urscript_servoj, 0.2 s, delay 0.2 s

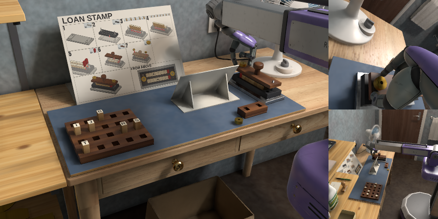R joints 4 84 291 -35 -97 109, 786 -158 94, 0 0 -100, -39 -92 0, 18, tips 15 22 122, 15 73 123, 6 36 87, -8 32 78, -18 32 70. Torso joints 635. Base. Camera -188 558 566, 80 -33 -50, -38 -93 1
servoj([0.0668, 1.4681, 0.291, -0.6056, -1.6871, 1.9022])
rq_move(207)
set_thumb([0.015, 0.022, 0.122])
set_index([0.015, 0.073, 0.123])
set_middle([0.006, 0.036, 0.087])
set_ring([-0.008, 0.032, 0.078])
set_little([-0.018, 0.032, 0.070])
set_torso([0.635])
set_base([0.000, 0.000, 0.0000])

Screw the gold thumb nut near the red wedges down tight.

servoj([0.0764, 1.4593, 0.224, -0.6389, -1.3207, 1.4265])
rq_move(206)
set_ring([-0.008, 0.031, 0.077])
set_little([-0.018, 0.032, 0.071])
